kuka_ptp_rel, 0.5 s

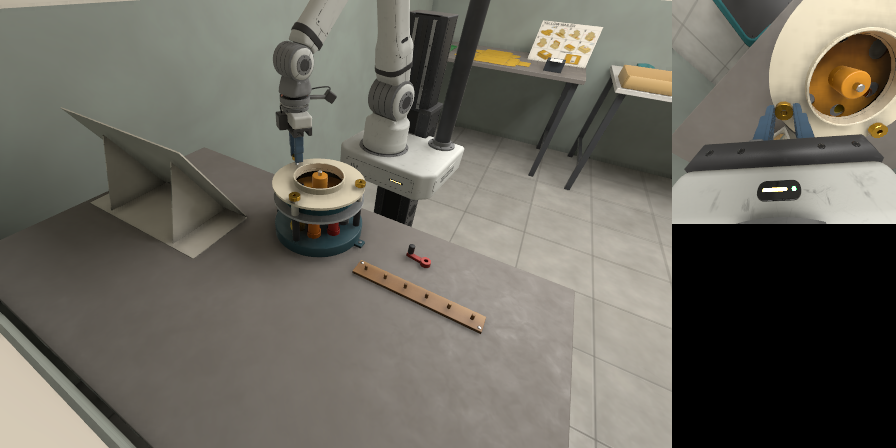R joints 10 7 130 0 43 -160, 422 -67 178, 0 0 -100, 50 86 0, 25. Torso joints 485. Base. Camera 993 458 578, -64 -44 -63, -59 80 5

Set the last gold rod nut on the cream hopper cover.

PTP_REL {A1 0.10, A2 0.53, A3 0.34, A4 0.09, A5 -0.81, A6 19.28}
GRIP(0.0)
